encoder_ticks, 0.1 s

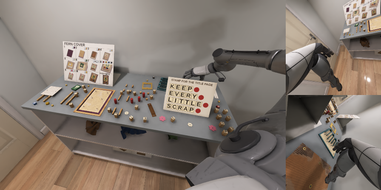R joints 29 100 -48 83 144 -36 -92, 557 -691 64, 37 -23 -90, 63 77 7, 97, tips 9 -5 134, 25 108 135, 7 108 136, -11 109 132. L joints -12 84 50 132 90 -92 35, 423 498 302, 0 0 -100, -100 0 0, 104, tips 9 10 133, 25 -112 135, 7 -113 135, -11 -113 131. Torso joints 649. Base. Head -29 41. Camera 126 -41 536, 66 -36 -66, -48 -88 0
2372,3188,1506,2989,3685,1641,1004,97,9,-5,134,25,108,135,7,108,136,-11,109,132,1907,3008,2615,3545,3071,1006,2443,104,9,10,133,25,-112,135,7,-113,135,-11,-113,131,649,0,0,2048,1720,2519

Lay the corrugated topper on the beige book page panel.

2347,3205,1489,2948,3779,1608,906,97,9,-5,134,25,108,135,7,108,136,-11,109,132,1907,3009,2613,3545,3070,1007,2443,104,9,10,133,25,-112,135,7,-113,135,-11,-113,131,649,0,0,2048,1720,2519
